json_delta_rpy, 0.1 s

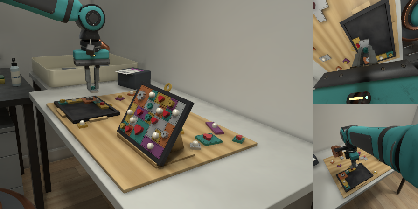R 492 -145 99, 0 -1 -100, -94 35 0, 16. Camera -31 -959 354, 68 66 -32, 70 -71 3

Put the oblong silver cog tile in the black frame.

{"arm": {"position": {"x": 1.3, "y": 4.5, "z": -9.2}, "rotation": {"roll": 0.0, "pitch": 0.1, "yaw": 1.8}, "grip": 0.00}}
